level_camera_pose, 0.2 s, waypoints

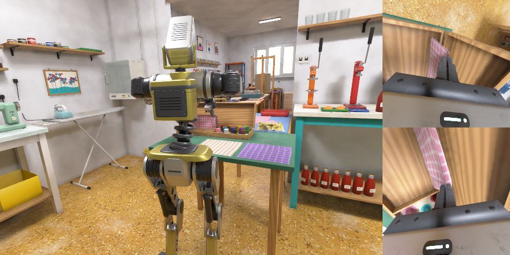R 155 267 1506, 25 85 47, 40 -53 75, 2. L -20 269 1599, 25 85 46, 40 -52 75, 2. Base. Camera 399, -1 23 97, 100 5 0
R539567626525585547540447575002 L495567650525585546540448575002 B500500500

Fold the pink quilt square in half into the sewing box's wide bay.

R538569624525585546540447575001 L494569648525585547540447575001
